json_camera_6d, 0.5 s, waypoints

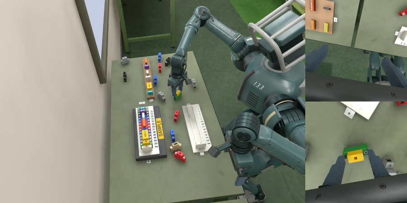R 137 -55 1375, 7 68 73, -65 59 -48, 47. L 260 207 809, 7 67 74, -8 -73 68, 110. Base. Camera 1028, -7 -68 -73
{"right": {"position": [0.137, -0.055, 1.375], "rotation": [0.757, 0.445, -0.479, -0.650, 0.588, -0.481], "gripper": 0.047}, "left": {"position": [0.260, 0.207, 0.809], "rotation": [-0.994, 0.109, -0.006, -0.084, -0.731, 0.677], "gripper": 0.110}, "base": [0.000, 0.000, 0.000]}

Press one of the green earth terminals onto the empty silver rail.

{"right": {"position": [0.137, -0.054, 1.376], "rotation": [0.757, 0.445, -0.479, -0.650, 0.587, -0.482], "gripper": 0.019}, "left": {"position": [0.260, 0.207, 0.809], "rotation": [-0.994, 0.109, -0.006, -0.084, -0.732, 0.677], "gripper": 0.110}, "base": [0.000, 0.000, 0.000]}
